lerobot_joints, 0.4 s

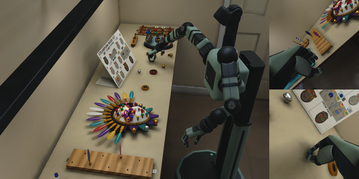R joints 138 73 -34 62 -20 -20 -51, 353 -706 15, 0 -1 -100, 96 -28 0, 5, tips 13 26 104, 13 51 105, 5 37 58, -8 34 52. L joints 158 10 -70 123 -57 -17 -49, 353 437 241, 0 1 -100, -98 18 0, 27, tips 13 -20 104, 18 -58 105, 3 -59 105, -10 -59 102. Torso joints 772. Base. Camera 708 1356 1249, -8 -80 -59, -99 11 -1
{"right_j1.pos": 138.0, "right_j2.pos": 72.8, "right_j3.pos": -33.9, "right_j4.pos": 61.9, "right_j5.pos": -20.5, "right_j6.pos": -20.2, "right_j7.pos": -50.7, "right_grip.pos": 6, "right_thumb_x.pos": 12.8, "right_thumb_y.pos": 26.5, "right_thumb_z.pos": 104.4, "right_index_x.pos": 13.0, "right_index_y.pos": 51.0, "right_index_z.pos": 105.5, "right_middle_x.pos": 5.4, "right_middle_y.pos": 36.9, "right_middle_z.pos": 58.1, "right_ring_x.pos": -8.1, "right_ring_y.pos": 33.9, "right_ring_z.pos": 51.9, "left_j1.pos": 158.4, "left_j2.pos": 9.7, "left_j3.pos": -69.9, "left_j4.pos": 122.8, "left_j5.pos": -56.8, "left_j6.pos": -17.4, "left_j7.pos": -48.7, "left_grip.pos": 33, "left_thumb_x.pos": 12.6, "left_thumb_y.pos": -19.6, "left_thumb_z.pos": 104.3, "left_index_x.pos": 17.6, "left_index_y.pos": -58.4, "left_index_z.pos": 105.3, "left_middle_x.pos": 3.0, "left_middle_y.pos": -59.1, "left_middle_z.pos": 104.9, "left_ring_x.pos": -10.4, "left_ring_y.pos": -59.0, "left_ring_z.pos": 102.0, "t1.pos": 771.8, "forward.pos": 0.0, "left.pos": 0.0, "turn_left.pos": 0.0}

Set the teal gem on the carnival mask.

{"right_j1.pos": 147.7, "right_j2.pos": 63.8, "right_j3.pos": -46.0, "right_j4.pos": 75.6, "right_j5.pos": -23.3, "right_j6.pos": -13.9, "right_j7.pos": -48.4, "right_grip.pos": 1, "right_thumb_x.pos": 13.6, "right_thumb_y.pos": 33.4, "right_thumb_z.pos": 102.3, "right_index_x.pos": 13.9, "right_index_y.pos": 44.2, "right_index_z.pos": 103.3, "right_middle_x.pos": 5.4, "right_middle_y.pos": 36.9, "right_middle_z.pos": 54.7, "right_ring_x.pos": -8.1, "right_ring_y.pos": 34.0, "right_ring_z.pos": 49.6, "left_j1.pos": 158.4, "left_j2.pos": 9.9, "left_j3.pos": -69.8, "left_j4.pos": 122.6, "left_j5.pos": -56.8, "left_j6.pos": -17.5, "left_j7.pos": -48.6, "left_grip.pos": 33, "left_thumb_x.pos": 12.6, "left_thumb_y.pos": -19.3, "left_thumb_z.pos": 104.3, "left_index_x.pos": 17.6, "left_index_y.pos": -58.9, "left_index_z.pos": 105.3, "left_middle_x.pos": 3.0, "left_middle_y.pos": -59.2, "left_middle_z.pos": 104.8, "left_ring_x.pos": -10.3, "left_ring_y.pos": -59.1, "left_ring_z.pos": 102.6, "t1.pos": 771.6, "forward.pos": -0.1, "left.pos": -0.1, "turn_left.pos": 0.0}
